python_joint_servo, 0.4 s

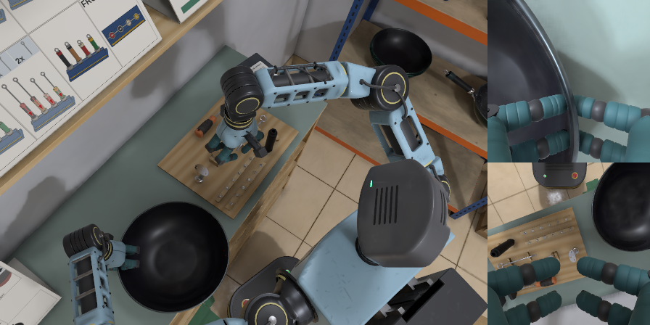R joints 129 -1 -96 70 129 -97 -19, 404 73 370, 0 0 -100, 0 100 0, 13, tips 19 -15 109, 19 15 109, -19 15 109, -19 -15 109. L joints 94 80 -108 95 -81 79 70, 418 423 65, -10 -15 -98, 52 83 -18, 0, tips 19 6 108, 19 -8 108, -19 -5 107, -19 8 108. Torso joints 727. Base. Camera 105 348 1090, 32 -34 -88, -60 -80 9
right.servo_j([2.258, -0.010, -1.683, 1.228, 2.256, -1.696, -0.328])
right.gripper.move(0.013)
right.move_thumb(0.019, -0.015, 0.109)
right.move_index(0.019, 0.015, 0.109)
right.move_middle(-0.019, 0.015, 0.109)
right.move_ring(-0.019, -0.015, 0.109)
left.servo_j([1.636, 1.395, -1.888, 1.650, -1.406, 1.375, 1.224])
left.gripper.move(0.000)
left.move_thumb(0.019, 0.006, 0.108)
left.move_index(0.019, -0.008, 0.108)
left.move_middle(-0.019, -0.005, 0.107)
left.move_ring(-0.019, 0.008, 0.108)
torso.move(0.727)
base.move(0.000, 0.000, 0.000)

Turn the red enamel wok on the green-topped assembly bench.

right.servo_j([2.258, -0.008, -1.683, 1.231, 2.256, -1.696, -0.327])
right.move_thumb(0.019, -0.014, 0.109)
left.servo_j([1.637, 1.397, -1.888, 1.660, -1.414, 1.375, 1.221])
left.gripper.move(0.002)
left.move_thumb(0.019, 0.009, 0.108)
left.move_index(0.019, -0.011, 0.108)
left.move_middle(-0.019, -0.008, 0.108)
left.move_ring(-0.019, 0.011, 0.109)
